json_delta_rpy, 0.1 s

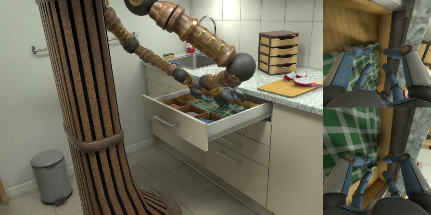R 708 -114 825, 79 0 -61, 44 -70 56, 54, tips 0 -37 179, 37 0 179, 0 37 179, -37 0 179. L 708 116 825, 79 0 -61, 43 71 56, 55, tips 0 37 179, 37 0 179, 0 -37 179, -37 0 179. Base. Camera -431 -1204 1413, 47 81 -35, 84 -53 -8

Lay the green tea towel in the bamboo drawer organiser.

{"right": {"grip": 0.29}, "left": {"grip": 0.29}}
